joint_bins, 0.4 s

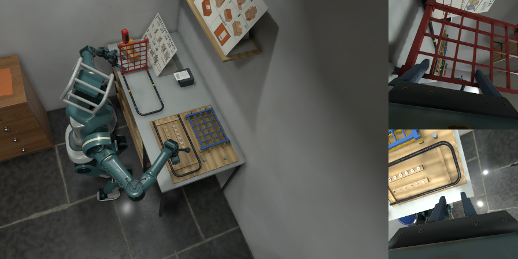R joints 105 67 -100 112 -90 84 -137, 448 -306 246, 17 1 -98, 4 -100 0, 36. L joints -14 78 -46 42 34 101 132, 281 594 122, 75 -66 0, 0 -1 100, 110. Torso joints 352. Base. Camera 153 -960 1854, 25 45 -86, 95 -26 14

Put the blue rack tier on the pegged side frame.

128 128 128 128 128 128 128 82 139 114 128 84 119 152 146 255 128 128 128 128
